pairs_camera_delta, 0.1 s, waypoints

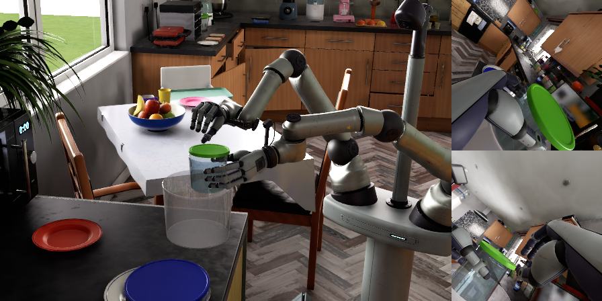R -64 -49 1812, -35 70 -62, -13 -69 -71, 25, tips 16 31 136, 24 72 138, 5 73 138, -14 73 134. L -36 46 1734, -97 12 19, 13 -36 92, 97, tips 16 7 137, 28 -108 138, 5 -106 138, -16 -103 134. Camera 846, 1 -94 -35

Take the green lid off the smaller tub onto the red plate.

R: position x=+4 y=+12 z=+1 rotation rx=-2.4 ry=-6.9 rz=-3.1 grip=+1 thumb thumb_x=+0 thumb_y=-1 thumb_z=+0 index index_x=+0 index_y=+1 index_z=+0 middle middle_x=+0 middle_y=+0 middle_z=+0 ring ring_x=+0 ring_y=+0 ring_z=+0 | L: position x=+0 y=+0 z=+0 rotation rx=-0.3 ry=-0.3 rz=-0.1 grip=-15 thumb thumb_x=+2 thumb_y=-42 thumb_z=+2 index index_x=-2 index_y=+28 index_z=+1 middle middle_x=+0 middle_y=+15 middle_z=-1 ring ring_x=-2 ring_y=+5 ring_z=+0
